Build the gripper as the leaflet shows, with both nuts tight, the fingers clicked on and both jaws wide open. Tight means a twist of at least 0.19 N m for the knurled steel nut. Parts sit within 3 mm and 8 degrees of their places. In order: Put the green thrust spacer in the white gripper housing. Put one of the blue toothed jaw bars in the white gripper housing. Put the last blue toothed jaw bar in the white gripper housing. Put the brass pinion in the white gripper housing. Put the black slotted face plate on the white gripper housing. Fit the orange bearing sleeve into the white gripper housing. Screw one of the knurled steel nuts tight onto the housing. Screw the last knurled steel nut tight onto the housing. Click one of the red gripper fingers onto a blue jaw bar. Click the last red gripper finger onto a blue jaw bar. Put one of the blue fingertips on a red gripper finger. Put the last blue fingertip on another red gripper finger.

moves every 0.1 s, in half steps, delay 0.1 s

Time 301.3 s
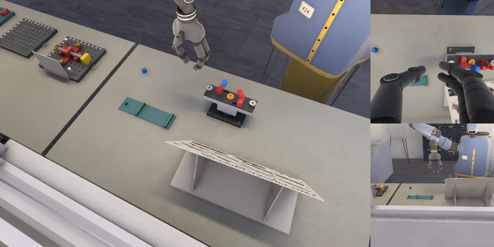C558 R491673428505600496588494453029t500474677i515525678m485525678e485568542

R403532568503466506500e490526552
R403536566501466506500e490528548
R405542564501468506500e489528544
R407548564503468506500e488530538
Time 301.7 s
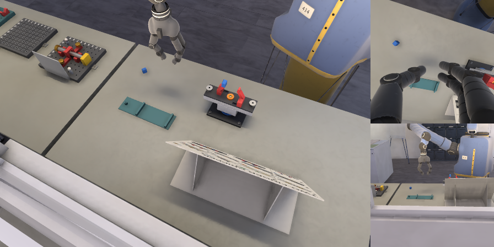C558 R471680441503600497597496474029t500474677i515525678m485525678e484572551

R411554561503468506500e486536532
R416562556503470506500e483538528
R427568549500474504500e482540520
R441570541500480504500e482542514
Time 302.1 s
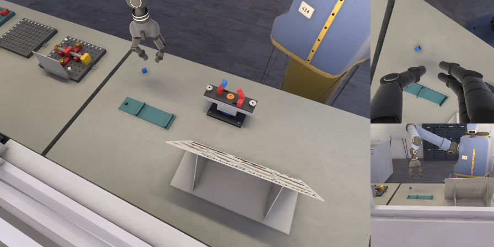C558 R451692454502600498600498498029t500474677i515525678m485525678e481579558

R461562527500486504500e475556513
R478552515500492504500e475558509
R491540507
R498526502500498502500
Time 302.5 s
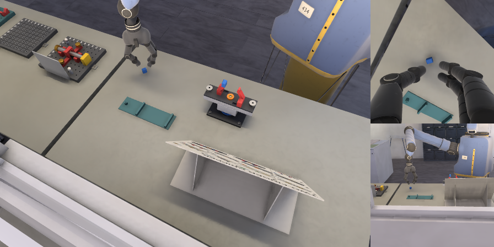C558 R441708461501600499600499510029t500474677i515525678m485525678e476591562

R502512500
R504504500
hold
R502498500
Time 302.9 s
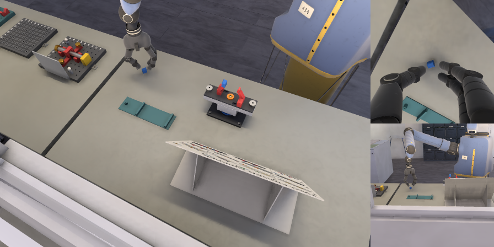C558 R440711462500600499599500510029t500474677i515525678m485525678e475592562

hold
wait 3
R500504496
R497512492
R497522492
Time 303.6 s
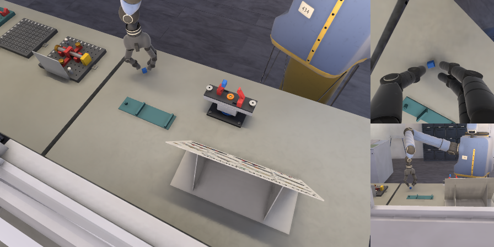C558 R440712461500600499599500510029t500474677i515525678m485525678e475593560

R500528496e485532496
R502524500e486538504
R502516502e489534505
Re492522503
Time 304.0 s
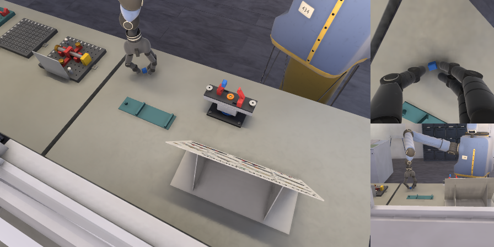C558 R439718460501600499599500510029t500474677i515525678m485525678e472599561

R504500500
hold
hold
Rt500504500i500495500m500495500
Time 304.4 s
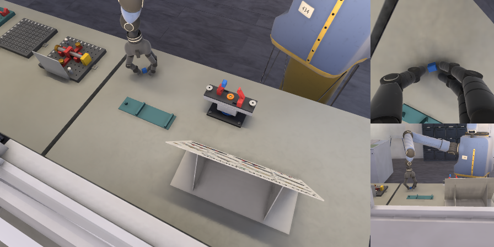C558 R440719460500600499599500510029t500474677i515525678m485525678e472600561

Rt500505500m500494500
Rt500505500i500495500m500494500
Rt500505500i500494500m500494500
Rt500505500i500495500m500494500
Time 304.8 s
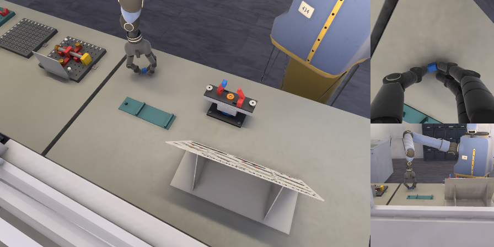C558 R439719460500600499599500510017t500479677i515519678m485518678e472600561

Rt500505500i500494500m500494500
Rt500500499i500499500m500494500
R502498500t500499499m500494499
Rm500494500
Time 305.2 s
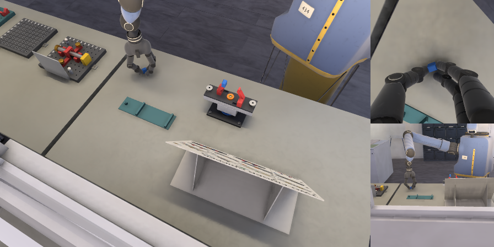C558 R439719460500600499599500510012t500480677i515518679m485511678e472600561

Rt500504499i500496498m500499499
Rt500507498i500494498m500498498
Rt500510497i500492497m500497497
Rt500508498
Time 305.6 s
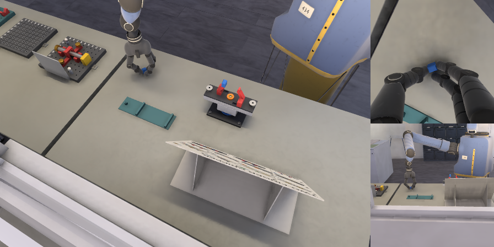C558 R439719460500600499599500510008t500482676i515517678m485508677e472600561

Ri500491498
Ri500491497m500499500
hold
hold
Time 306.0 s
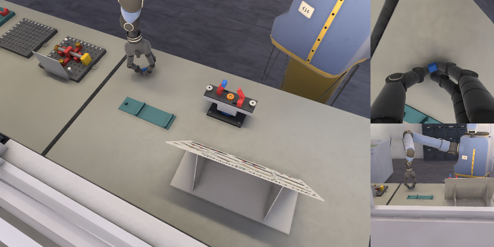C558 R439719460500600499599500510006t500483676i515518679m485506675e472600561

R504476500
R508450497
R526424485500496500500
R545410474502494500500e514456484
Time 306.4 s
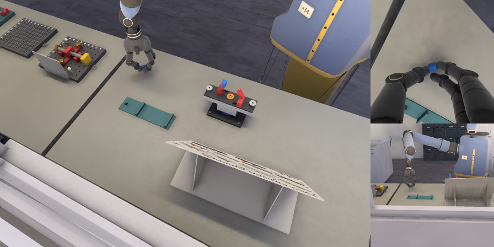C558 R442710459500600499599500511006t500483676i515518679m485505676e474596561

R564410460502490500500e517448472
R577420452502488500500e514452464
R582432448504488500500e511458458
R586442445504488498500e518444449
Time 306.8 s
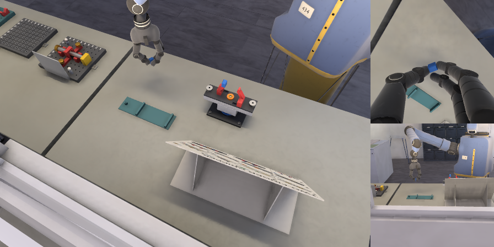C558 R454694451500600500598500518006t500483676i515518679m485505676e477587557

R590448443502486498500e528432446
R592450443502486498500e524442447
R594454440502486498500e516462446
R594460440502484496500e513470444
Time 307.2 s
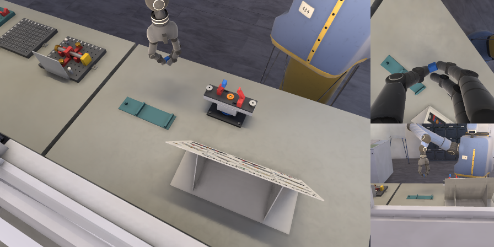C558 R476682437500600502596499529006t500483676i515518679m485505676e483571543

R596464440502484496500e515472442
R597466440502486498500e517472438
R597468438502486498500e516474436
R597472436502484496500e518476433
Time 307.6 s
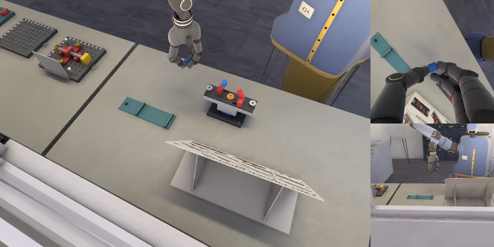C558 R494676425501600503592498539006t500483676i515518679m485505676e486565533

R599476438502484496500e518480431
R597478440502486498500e520482429
R597482438500486498500e521484427
R597488438500486496500e523488427
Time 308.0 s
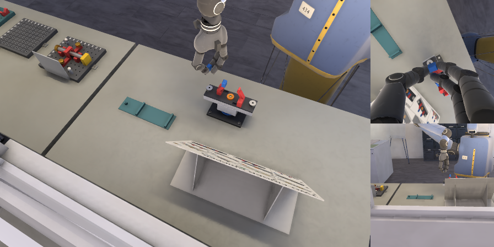C558 R515671412502600505587496549006t500483676i515518679m485505676e492559516

R592492443502486496500e522492429
R580498448502488498500e518498433
R565506458500490498500e514504446
R551512470500492496500e505508461
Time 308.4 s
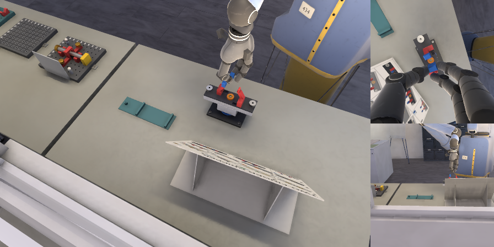C558 R534670400503600506582494557006t500483676i515518679m485505676e498556499

R532514482
R515516490
R507512495498498500500
hold
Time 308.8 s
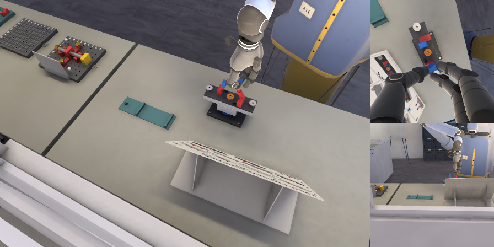C558 R539674396504600506580493560006t500483676i515518679m485505676e499557492

R504500500
hold
hold
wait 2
R504500500
